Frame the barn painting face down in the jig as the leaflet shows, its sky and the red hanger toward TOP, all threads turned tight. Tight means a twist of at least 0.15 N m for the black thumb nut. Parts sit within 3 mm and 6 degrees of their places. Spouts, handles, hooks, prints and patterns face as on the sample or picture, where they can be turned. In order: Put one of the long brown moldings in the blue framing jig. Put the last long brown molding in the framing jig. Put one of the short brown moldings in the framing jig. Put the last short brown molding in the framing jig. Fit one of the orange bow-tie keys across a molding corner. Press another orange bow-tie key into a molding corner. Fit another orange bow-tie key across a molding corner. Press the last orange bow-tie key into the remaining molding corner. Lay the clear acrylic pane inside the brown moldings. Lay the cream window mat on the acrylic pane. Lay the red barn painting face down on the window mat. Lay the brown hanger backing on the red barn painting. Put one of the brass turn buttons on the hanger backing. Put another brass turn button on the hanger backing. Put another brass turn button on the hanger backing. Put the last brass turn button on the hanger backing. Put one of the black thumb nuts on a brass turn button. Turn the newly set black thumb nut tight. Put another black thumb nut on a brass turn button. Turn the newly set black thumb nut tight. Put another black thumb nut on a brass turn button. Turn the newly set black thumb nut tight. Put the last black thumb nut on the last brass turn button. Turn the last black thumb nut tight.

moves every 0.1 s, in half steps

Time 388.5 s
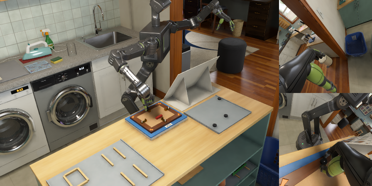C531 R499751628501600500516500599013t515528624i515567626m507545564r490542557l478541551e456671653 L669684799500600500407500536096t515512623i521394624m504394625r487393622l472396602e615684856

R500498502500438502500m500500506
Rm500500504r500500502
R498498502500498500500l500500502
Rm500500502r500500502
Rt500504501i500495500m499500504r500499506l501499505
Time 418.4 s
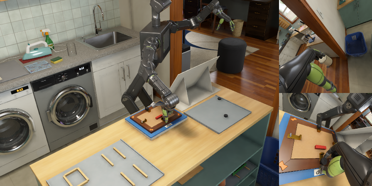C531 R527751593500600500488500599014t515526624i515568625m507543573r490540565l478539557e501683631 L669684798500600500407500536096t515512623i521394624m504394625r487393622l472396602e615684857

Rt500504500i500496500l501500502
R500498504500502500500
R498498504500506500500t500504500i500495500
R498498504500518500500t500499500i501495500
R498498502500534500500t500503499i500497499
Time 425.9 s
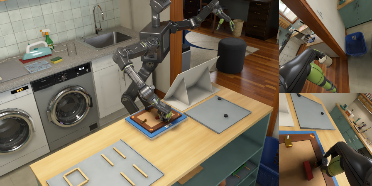C531 R527751593500600500598500479012t515528624i515565626m507545564r490542557l478541551e464667646 L669684799500600500407500536096t515512623i521394624m504394625r487393622l472396602e615684856

R500498502500398500500
R500498502500394500500m500500502r500499502l500500501
R500496504500392502500m500500506l500499503
R500496504500392502500t500501500m500499504r500499506l501499503
R500498504500394502500m500498505l501498505
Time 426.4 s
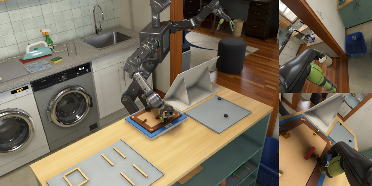C531 R527751593500600499567501574015t515525624i515568626m507544568r490541560l478540554e483677635 L669684798500600500407500536096t515512623i521394624m504394625r487393622l472396602e615684856

R500498504502394502500m499499504l501500503
R498498504502394502500m499499504r500500502l500500503e588516482
R498498504500402502500r500500502l500500502
R498496504500438502500m500500502r500500502
R498498504500476502500
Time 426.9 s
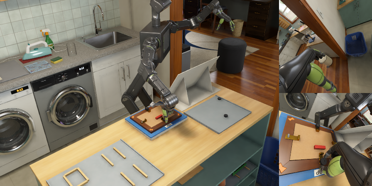C531 R527751593500600500489500599014t515526624i515568626m506542572r490541565l478539558e501681631 L670684798500600500407500536096t515512623i521394624m504394625r487393622l472396602e615684857

R496498502r500499501l501500501
Rm500501501
Rm500501501
hold
Rt500505500i500493499
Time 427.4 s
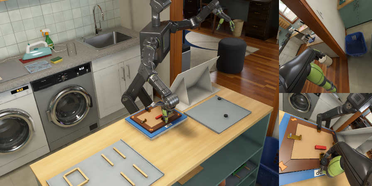C531 R527751593500600500487500599014t515526624i515568626m506543574r490540566l479539559e502681631 L669684798500600500407500536096t515512623i521394624m504394625r487393622l472396602e615684857

R500498502500504500500
R498498502500514500500t500505500i500494500
R498496502500524500500t500503499i500497499
R498498502498546500500t501508498i501492498m500500498r500501498l500500499
R498498502498576500500t502509497i502490497m500500497r500500497l500500497
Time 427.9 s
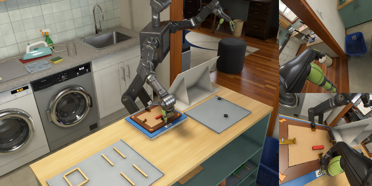C531 R527751593499600500507500600010t514529624i515564626m506543574r490540565l479539559e499681631 L669684799500600500407500536096t515512623i521394624m504394625r487393622l472396602e615684857

R498498502498596498500t502505498i501494498m500500497r500500497
R496498502500602498500t502507498i501493498m500500497r500500497l501500498
R496496502500602498500t502508498i501492498m500500497r500500497l501501498
R496496502500602500500t502510498i501491498m500500497r500500497l501501498
R496496502498602500500t503511498i502490497m500500497r500500497l500500498e409468542
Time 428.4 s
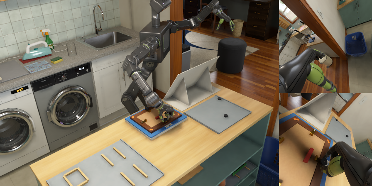C531 R527751593499600500583501556010t514529624i515564626m506544569r490540560l479540555e478675637 L669684798500600500407500536096t515512623i521394624m504394625r487393622l472396602e615684857

R496498504498602500500t503512497i502488496m500500497r500501497l500500498
R498498504498602498500i502487496m500500497l500500498
R496498504498602498500t503512497m500500497r500501498l500501498
R498496504498580498500
R498496504498538498500m500501498r499501499l500501499
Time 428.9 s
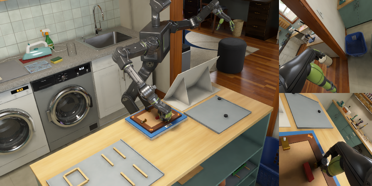C531 R527751593500600500595500469009t514530624i516564625m507544564r490541557l479541552e463664648 L669684799500600500407500536096t515512623i521394624m504394625r487393622l472396602e615684857

hold
R500496504500500500500
R500496504r500501499
hold
R498496504500496500500t501506498i500494498
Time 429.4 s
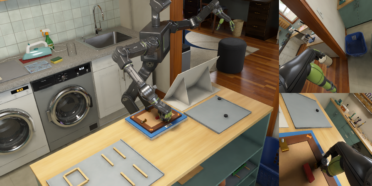C531 R527751593500600500595500468009t515530624i516564625m507545563r490542556l478542551e463663648 L669684798500600500407500536096t515512623i521394624m504394625r487393622l472396602e615684857

R498498504500488500500t499500500i500499500r500499500
R498498504500464500500t500498500i500502500
R500498502500428500500t500497500i501502500
R500498502500404500500
R500498502500396500500i500501500
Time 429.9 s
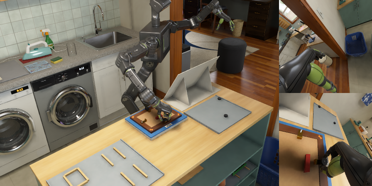C531 R527751593500600500597500524014t514527624i516567625m507545563r490541556l478542551e467672643 L669684799500600500407500536096t515512623i521394624m504394625r487393622l472396602e615684857

R500496502500394502500m500499504r500499502l500500502
R500496502500392502500
R500496504500394502500m500500506r500499505l500499503
R500498506500394502500m500500506l500500503
R498498504502394502500l501498505
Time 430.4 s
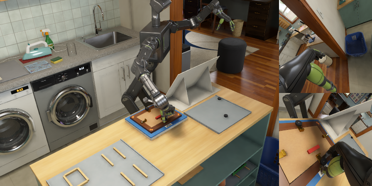C531 R527751593500600499543501590014t514526624i516567626m507544570r490540561l478541555e491679633 L670684798500600500407500536096t515512623i521394624m504394625r487393622l472396602e615684857

R498498504502394502500m500499503r500500502
R498498504500418502500m500500502r500500502
R498498502500458502500m500500502r500500502l500500502
R496498502r500500502
Rr500500502l500500501
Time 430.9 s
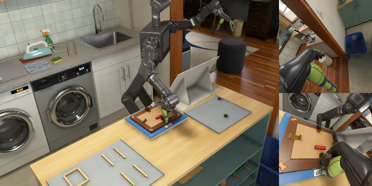C531 R527751593500600501487499599014t514526624i516567626m507543574r490540564l478539559e502682631 L669684799500600500407500536096t515512623i521394624m504394625r487393622l472396602e615684857

Rr500500502
hold
Rt501504501i500495500
R500498502498502500500
R498496500498506500500t501505500i500494500
R498496500500518500500t500503499i500497499
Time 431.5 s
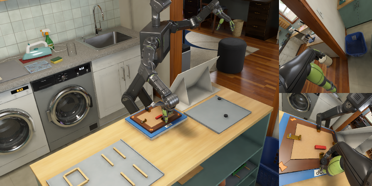C531 R527751593500600500489500599010t515528625i515565626m507543574r490540566l479539560e502682631 L669684799500600500407500536096t515512623i521394624m504394625r487393622l472396602e615684857

R498498502500534500500t500507498i501492498m500500499r500501499l500500499
R498498502498562500500t501512497i502487496m500500497r500500497l501500497
R498498502498588498500t502513496i502486495
R498496500500598498500t503513496i502485495m500500497r500500497l501501497
R498496500500600498500i502486496m500500497r500500497l501500498
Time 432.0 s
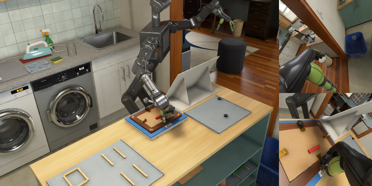C531 R527751593499600500548500588008t514530624i516563625m507543571r490540563l479540557e490679633 L669684798500600500407500536096t515512623i521394624m504394625r487393622l472396602e615684857

R498496502498602498500m500500497r500500497l500500498e407468530
R498496502498604498500m500500497r500500497l500500498
R496498502500602498500e409472548
R496498502500602500500m500500497r500501497l500501498
R498498502498602500500
